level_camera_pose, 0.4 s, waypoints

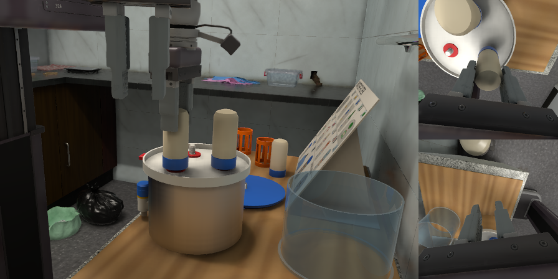R -65 46 351, 0 100 -1, -100 0 -4, 26. L -51 139 610, 0 100 0, -36 0 -93, 43. Base. Camera 375, 1 27 96, 100 -4 0
R484512338500600499400500496026 L487535402500600500464500407043 B500500500

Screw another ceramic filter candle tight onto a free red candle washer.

L487536403500600500426500433058
